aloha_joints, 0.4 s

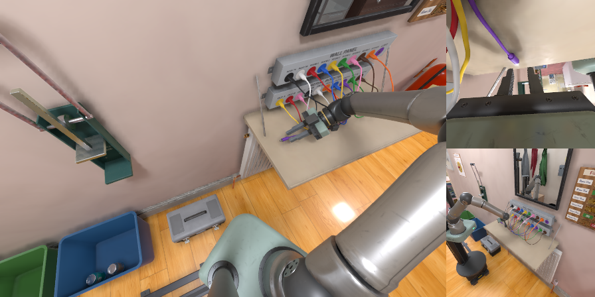R joints 11 43 29 94 22 74 -131, 471 202 925, -53 52 -67, -70 -71 0, 25. Torso joints 480. Camera -12 190 1476, 42 31 -85, 59 -81 0
[0.198, 0.756, 0.503, 1.649, 0.378, 1.299, -2.294, 0.23, 0.480]

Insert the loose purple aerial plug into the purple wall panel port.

[0.168, 0.791, 0.505, 1.627, 0.374, 1.273, -2.282, 0.23, 0.480]
